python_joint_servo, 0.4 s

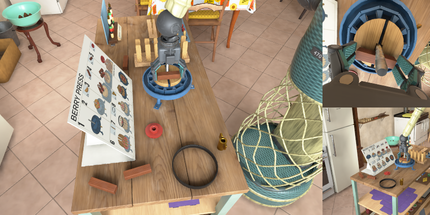R joints 142 4 3 115 -12 -27 112, 670 -226 115, 0 -1 -100, -98 21 0, 101. Torso joints 646. Base. Camera 909 414 726, -19 -61 -77, -95 32 -1
arm.servo_j([2.472, 0.075, 0.049, 2.007, -0.213, -0.474, 1.962])
arm.gripper.move(0.101)
torso.move(0.646)
base.move(0.000, 0.000, 0.000)

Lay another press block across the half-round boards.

arm.servo_j([2.492, 0.032, 0.105, 1.927, -0.174, -0.576, 1.961])
